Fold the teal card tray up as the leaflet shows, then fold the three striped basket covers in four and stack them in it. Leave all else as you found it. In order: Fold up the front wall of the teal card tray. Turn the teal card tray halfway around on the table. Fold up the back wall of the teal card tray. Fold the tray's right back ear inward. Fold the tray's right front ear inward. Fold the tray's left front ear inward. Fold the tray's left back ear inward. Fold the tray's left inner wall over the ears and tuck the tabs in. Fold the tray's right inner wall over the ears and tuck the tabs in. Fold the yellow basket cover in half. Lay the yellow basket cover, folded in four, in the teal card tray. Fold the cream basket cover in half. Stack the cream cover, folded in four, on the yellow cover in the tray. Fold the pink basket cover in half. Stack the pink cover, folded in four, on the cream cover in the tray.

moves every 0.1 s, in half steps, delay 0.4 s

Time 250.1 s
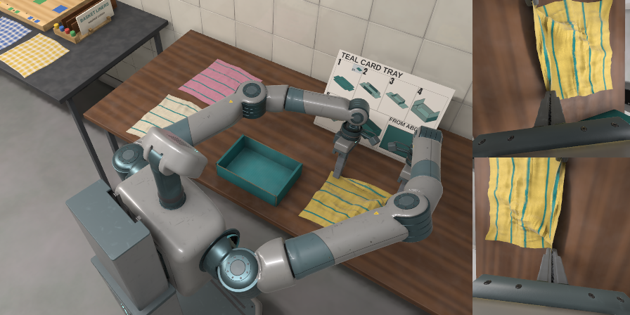C550 R619807460485597481557525578002e590726397 L574806491486597480443476422002e499737519

R506498499 L495500503
R511500498500500500524 L495502505502500500524
R513498498 L497502506
R508498501 L499500506
R506494501 L501496504
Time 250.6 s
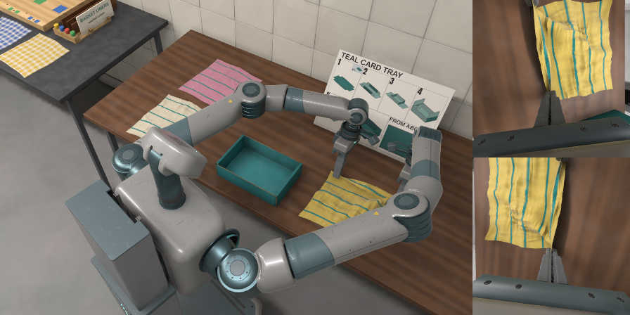C550 R619807460485597481557524578002e590726397 L573806491486597480443476422002e498737520

R508488500500500498504 L501490506500500500504
R517468495 L502474509
R521448494500500498516 L504456511500500500516
R514432490503500496500 L499442506502500498500e503464486
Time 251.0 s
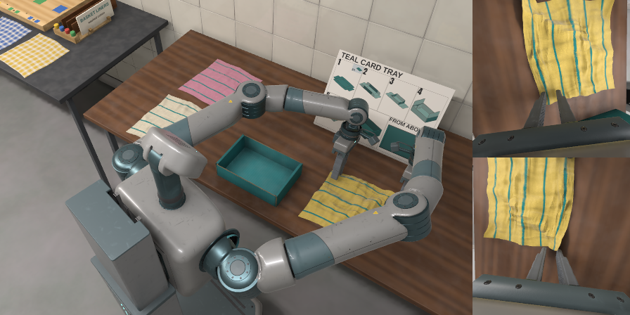C550 R621807460485597481557524578026e590727398 L573806491486597481443476421026e499738519

R500430490505500495500e493460482 L493436497505500495500e494456497
R487428483509500494500 L486436487509500494500
R477432479510500492500 L481440480512500492500
R472450476512500492500 L478452474512500490500
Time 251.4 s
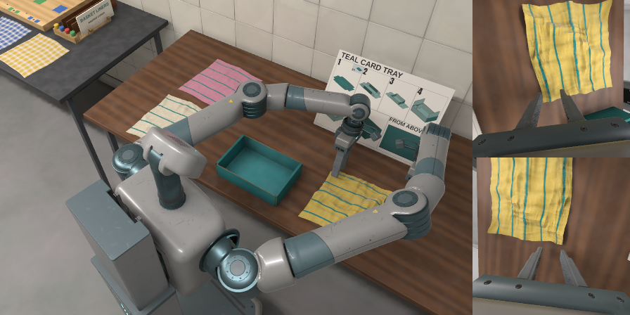C550 R624803459486597481558524578046e590725399 L574803493486597481443476421046e499736518

R467470471512500490500 L473466469512500490500
R460486466512500492500 L469480462512500492500
R450492460512500492500 L466488455512500492500
R445496457512500492500 L461492450510500492500e487468506
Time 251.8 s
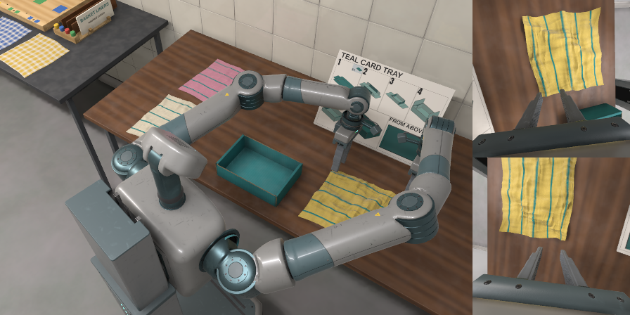C550 R623791457489598485558518579046e589717392 L573792492489598485442482420046e497728519

R441498454512500492500 L459492448510500492500
R441498454509500494500 L457494445509500494500
R445498457509500496500 L461498450507502493500
R460498472 L474498465
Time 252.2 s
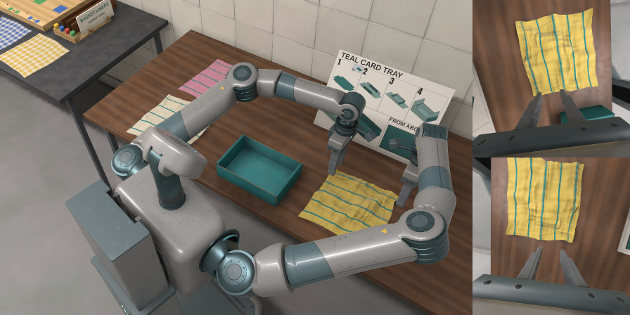C550 R616787450496600493559508580046e589713377 L568788484495600494441492419046e493721522

L485498483502500498500
hold
hold
hold
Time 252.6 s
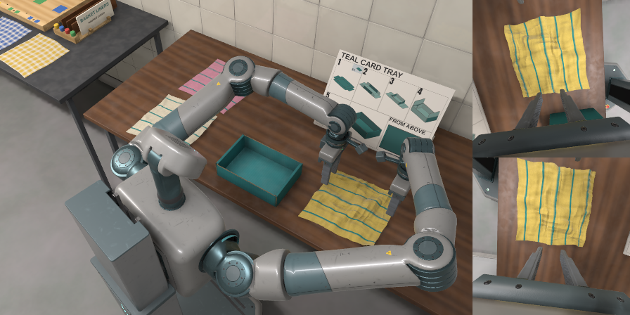C550 R608787443500600499559501581046e589713361 L562787476499600499441499419046e491715522

R493516505500498500500 L498516500
R490536510 L500538500500498500500
R487558516500496500500 L500558500
R486566520e509518526 L502566500500496500500
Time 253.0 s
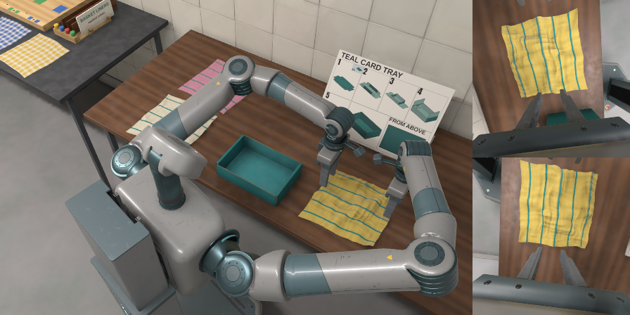C550 R605787442500600500559500581046e588713358 L561787474500600500441500419046e491714522

R485566517500496500500e509520526 L500562500
R485558515 L500558500
R488548510 L498548502e508528501
R493538507 L498540500e506522501
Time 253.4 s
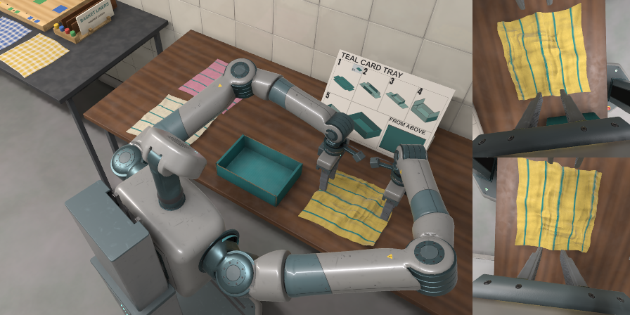C550 R604794444500600500558500581046e589715360 L561794474500600500442500419046e492718522

R498530502 L498530500e504518501
R498522500 L498522500e504516499
R498516500 L498516500
R498510500 L498510500
